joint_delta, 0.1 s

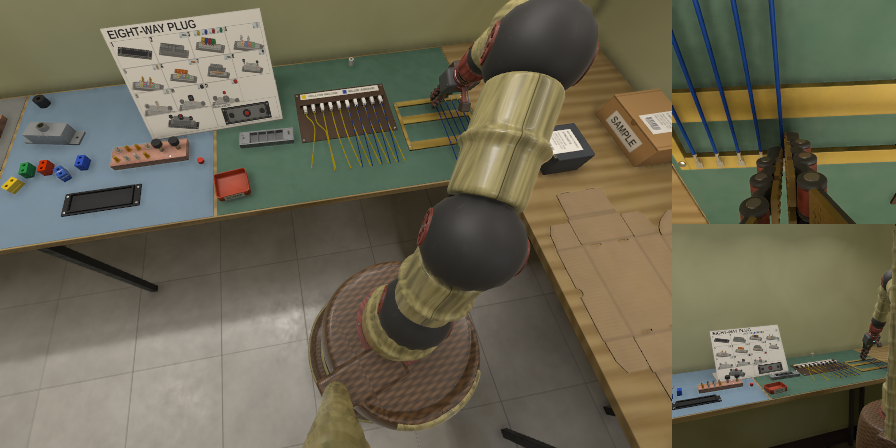R joints 49 13 42 75 29 29 -54, 553 -495 34, 44 -15 -88, 31 95 0, 1. Torso joints 29. Base. Camera 30 157 737, 37 -20 -91, -47 -88 0

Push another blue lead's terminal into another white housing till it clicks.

R499481474507468534537499
